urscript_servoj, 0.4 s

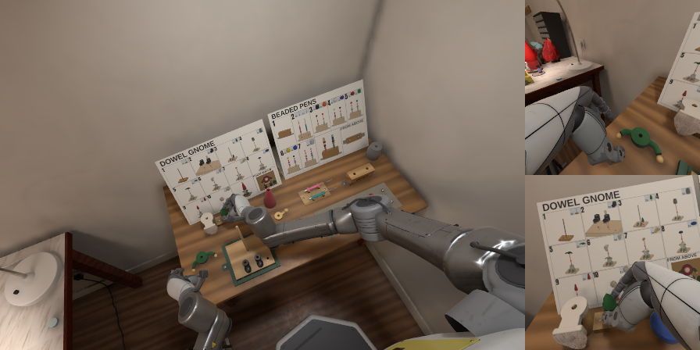R joints 37 18 -72 65 -18 -42 145, 717 -1 64, 36 58 -73, 85 -53 0, 11, tips 15 30 134, 17 68 135, 7 47 72, -11 44 64. L joints 10 33 -49 98 -19 -61 124, 588 206 69, 39 -36 -85, -68 -73 0, 37, tips 13 -14 134, 16 -88 136, 7 -47 80, -11 -43 71. Torso joints 893. Camera 239 44 983, 48 -24 -84, -56 -82 -9
servoj([0.6497, 0.3160, -1.2482, 1.1351, -0.3185, -0.7320, 2.5344]) # right
rq_move(227) # right
set_thumb([0.015, 0.030, 0.134]) # right
set_index([0.017, 0.068, 0.135]) # right
set_middle([0.007, 0.047, 0.072]) # right
set_ring([-0.011, 0.044, 0.064]) # right
servoj([0.1665, 0.5703, -0.8619, 1.7162, -0.3331, -1.0727, 2.1650]) # left
rq_move(165) # left
set_thumb([0.013, -0.014, 0.134]) # left
set_index([0.016, -0.088, 0.136]) # left
set_middle([0.007, -0.047, 0.080]) # left
set_ring([-0.011, -0.043, 0.071]) # left
set_torso([0.893])

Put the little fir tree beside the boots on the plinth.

servoj([0.6260, 0.5102, -1.2261, 1.4422, -0.2264, -0.8624, 2.4724]) # right
rq_move(255) # right
set_thumb([0.015, 0.036, 0.133]) # right
set_index([0.017, 0.063, 0.134]) # right
set_ring([-0.011, 0.045, 0.064]) # right
servoj([0.1662, 0.5711, -0.8616, 1.7193, -0.3325, -1.0751, 2.1640]) # left
rq_move(164) # left
set_thumb([0.013, -0.015, 0.134]) # left
set_index([0.016, -0.087, 0.135]) # left
